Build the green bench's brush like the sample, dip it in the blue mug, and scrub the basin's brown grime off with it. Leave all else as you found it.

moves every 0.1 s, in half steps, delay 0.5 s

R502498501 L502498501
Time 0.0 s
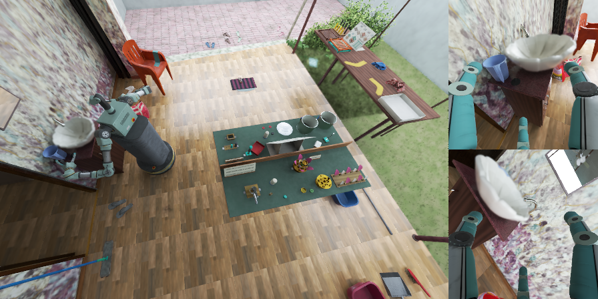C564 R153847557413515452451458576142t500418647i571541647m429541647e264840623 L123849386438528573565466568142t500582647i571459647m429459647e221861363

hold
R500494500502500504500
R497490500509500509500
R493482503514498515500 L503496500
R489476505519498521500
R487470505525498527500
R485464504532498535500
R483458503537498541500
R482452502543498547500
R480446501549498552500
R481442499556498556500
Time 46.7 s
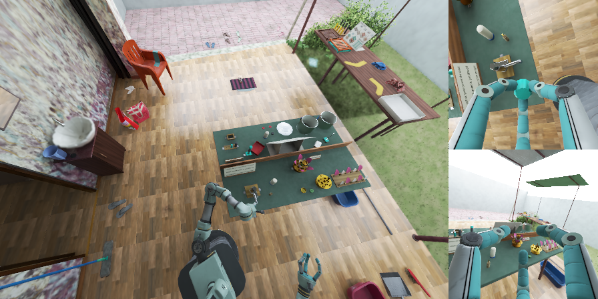C564 R628761204537487592590530469052t500466647i529517647m471517647e607806090 L559806273539590518542500409024t500519645i517490646m481489645e484772303

B496505498
B495513496
B490524493
B485535490
B480545487
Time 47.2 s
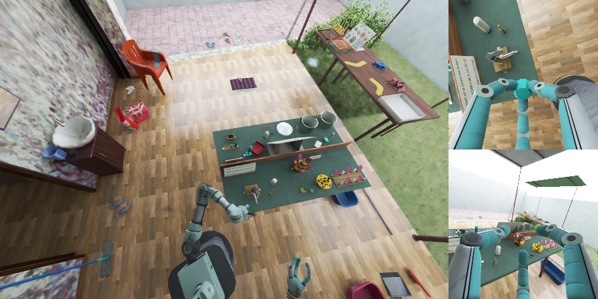C564 R615762199538486591589530467052t500466647i529517647m471517647e589806085 L547806269539590518540501408024t500519645i517490646m481489645e471772300

B477554484
B475559482
B474563481
B473565480
B473565480
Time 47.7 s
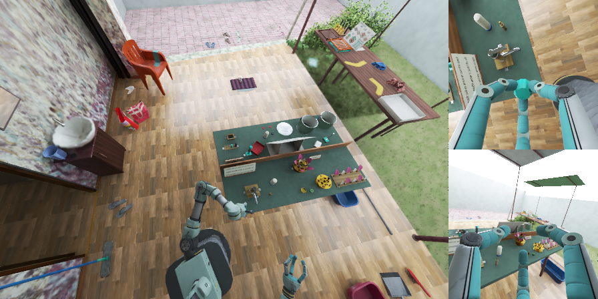C564 R606762204541487590589530465052t500466647i529517647m471517647e576806091 L540806276539590517538501407024t500519645i517490646m481489645e462773309

B474562481
B475557483
B478551485
B481543487
B486533490
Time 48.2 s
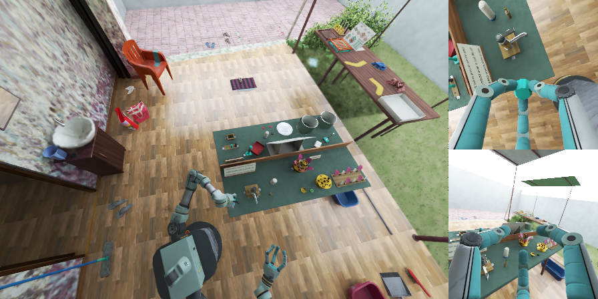C564 R581762217547487587586531459052t500466647i529517647m471517647e544806106 L520806293540590514531500405024t500519645i517490646m481489645e446772331

B489521494
B495510497
B499505499
B501505498
B500510497
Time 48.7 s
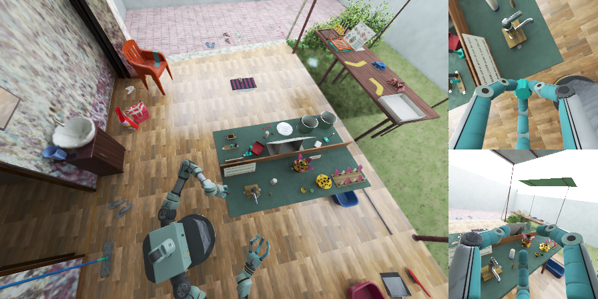C564 R562761227551486585584530454052t500466647i529517647m471517647e520806119 L505806307541590512526500403024t500519645i517490646m481489645e435773348

B499516496
B499522495
B498527493
B498531492
B498536490
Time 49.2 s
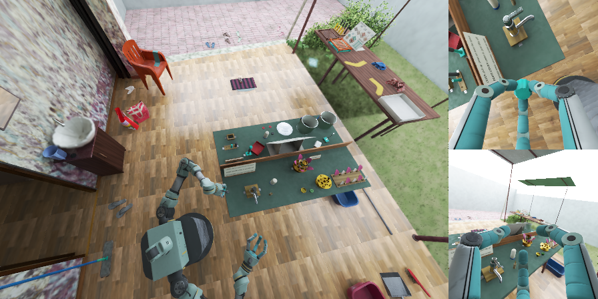C564 R561762228552487584583531454052t500466647i529517647m471517647e518806121 L504806308541590512525501403024t500519645i517490646m481489645e433773351

B498540489
B498545488
B497549488
B497553487
B496556485
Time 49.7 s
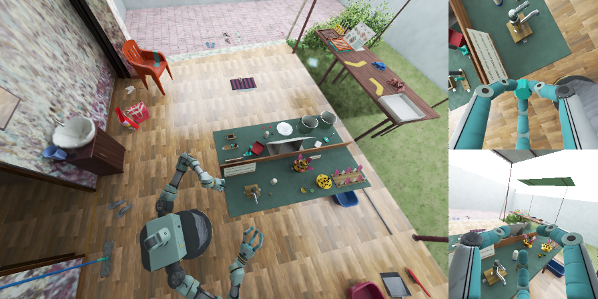C564 R554762239554487583582530452052t500466647i529517647m471517647e509806133 L500806320542590510523500403024t500519645i517490646m481489645e429773364

B496560484
B495563484
B496566484
B496568484
B497571483
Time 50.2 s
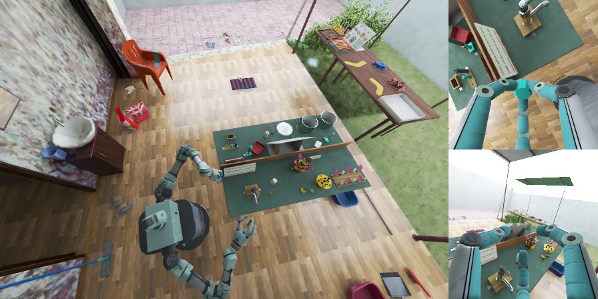C564 R546761255557487581580530449052t500466647i529517647m471517647e499806147 L495806338542590508519500402024t500519645i517490646m481489645e428773381

B497573483
B497575481
B496575480
B495576480
B495576481
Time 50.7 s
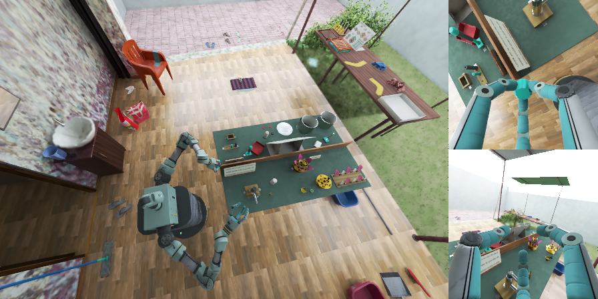C564 R536762275562487577577531444052t500466647i529517647m471517647e481806171 L490806362542590506513501401024t500519645i517490646m481489645e425773409

B495577481
B496577481
B496576480
B496576481
B496574481
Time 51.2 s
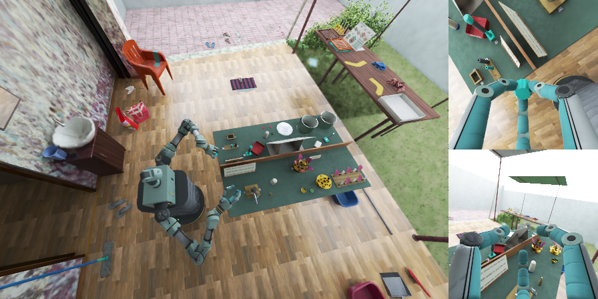C564 R525762302567487573573530439052t500466647i529517647m471517647e464806201 L485806392543590503507501400024t500519645i517490646m481489645e423772443

B497573481
B497571482
B496569483
B496566483
B497563483
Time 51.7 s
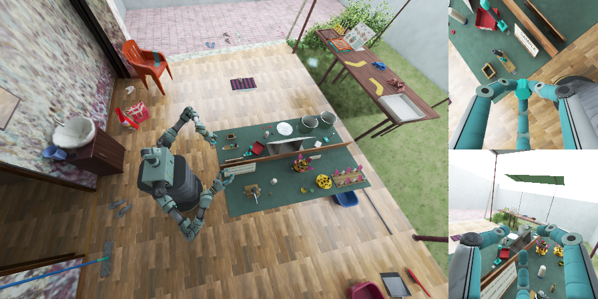C564 R516762331572487568569530434052t500466647i529517647m471517647e448806233 L482806423543590500500500400024t500519645i517490646m481489645e424772477

B497560484
B497556486
B496552487
B496549488
B496545489
